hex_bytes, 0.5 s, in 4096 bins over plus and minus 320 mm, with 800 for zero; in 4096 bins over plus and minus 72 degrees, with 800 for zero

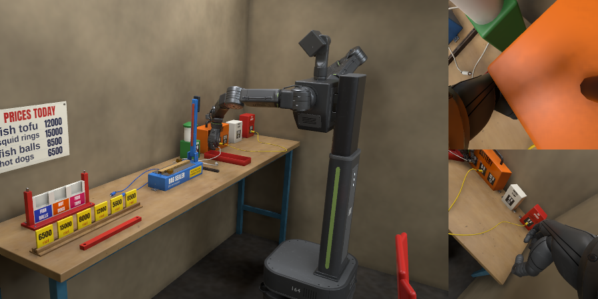R 466 417 2528, 0 100 0, -94 0 34, 17, tips 14 19 90, 14 60 91, 5 37 62, -8 34 55, -18 33 50. L -32 583 2238, 23 82 52, 43 -56 71, 20, tips 12 -23 105, 20 -56 105, 5 -56 105, -8 -33 54, -19 -34 48. Base. Camera 627, 1 26 97, 100 -4 0

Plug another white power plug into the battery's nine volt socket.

800800800800800800C938008008008008008008008008008008008008008008007C77F780E7FE7F28C7C048008008008008008008047FA8048007F88057FD800806800800800
